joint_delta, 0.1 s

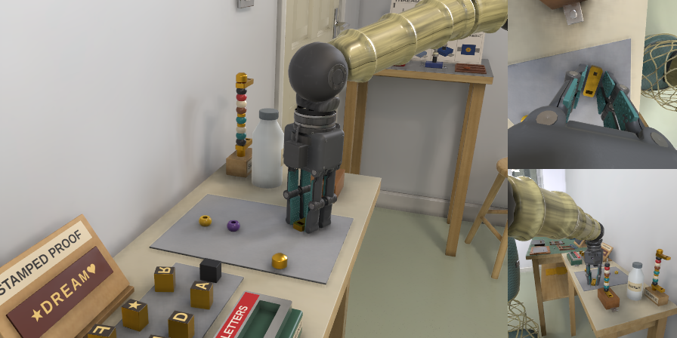R joints 126 54 58 125 -73 -77 -6, 592 -218 20, 0 1 -100, -93 36 0, 29. Torso joints 459. Camera 327 518 399, 41 -83 -36, -89 -45 2

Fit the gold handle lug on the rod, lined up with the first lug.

R500499500499500501500482
